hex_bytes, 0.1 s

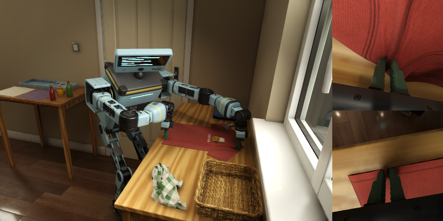R 20 723 1366, 0 100 -1, 21 1 98, 10. L 453 723 1261, 0 100 0, 24 0 97, 10. Base. Camera 1508, 1 37 93, 100 -3 0

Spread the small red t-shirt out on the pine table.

800800800800800800F08800800800800800800F11800800800
